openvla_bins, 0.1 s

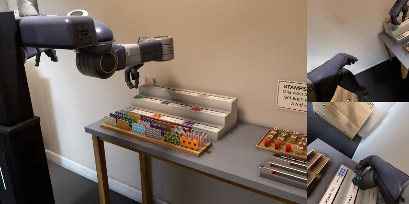R -100 -83 1520, 16 96 24, -75 -4 66, 13, tips 15 33 125, 24 61 125, 6 61 125, -10 40 66, -22 39 59. L -524 -199 1448, 5 94 33, -48 31 -82, 96, tips 15 12 123, 21 -106 124, 4 -106 125, -13 -107 122, -28 -104 102. Base. Camera 589, -5 -94 -33

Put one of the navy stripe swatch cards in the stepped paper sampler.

121 135 121 127 106 121 36 128 128 128 128 128 128 128 128 128 128 128 128 128 128 128 128 128 128 128 128 128 255 128 128 128 128 128 128 128 128 128 128 128 128 128 128 128 128 128 128
